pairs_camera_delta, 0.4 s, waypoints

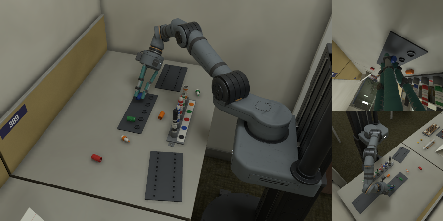R -125 -74 1448, -36 93 7, 48 12 87, 25. Base. Camera 1705, 3 -75 -66

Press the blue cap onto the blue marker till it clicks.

position x=+43 y=+1 z=-58 rotation rx=+4.7 ry=+26.1 rz=-13.9 grip=-4
